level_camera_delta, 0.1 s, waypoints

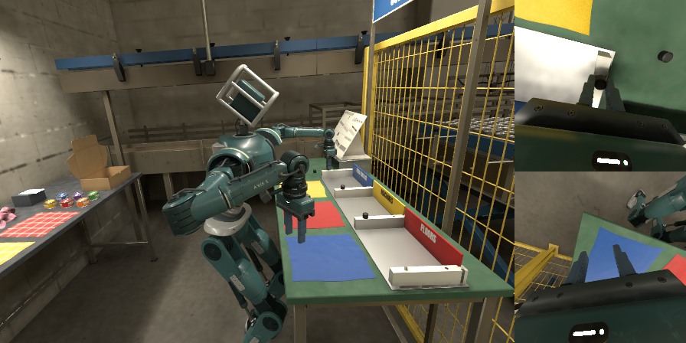R 80 404 660, -1 100 0, -52 -1 86, 46. L 404 493 1543, 0 100 0, 2 0 100, 20. Base. Camera 559, -2 30 95, 100 7 0

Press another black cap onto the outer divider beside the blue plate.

R500500500 L500502500500500500480 B500501500
